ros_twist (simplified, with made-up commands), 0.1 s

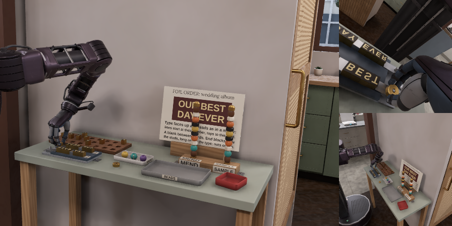R 394 -19 32, 0 0 -100, -100 7 0, 15, tips 9 25 104, 20 51 105, 4 55 106, -8 36 47, -18 35 42. Base. Camera -600 -1058 462, 84 49 -21, 51 -86 5

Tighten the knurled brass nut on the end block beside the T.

twist: {linear: {x: 0.000, y: 0.000, z: 0.000}, angular: {x: 0.01, y: 0.00, z: -0.41}}
gripper: {position: 0.000}
thumb: {thumb_x: 0.004, thumb_y: -0.010, thumb_z: 0.010}
index: {index_x: 0.000, index_y: 0.000, index_z: 0.000}
middle: {middle_x: 0.000, middle_y: 0.000, middle_z: 0.000}
ring: {ring_x: 0.000, ring_y: 0.000, ring_z: 0.000}
little: {little_x: 0.000, little_y: 0.000, little_z: 0.000}
cmd_vel: {linear: {x: 0.000, y: 0.000}, angular: {z: 0.00}}
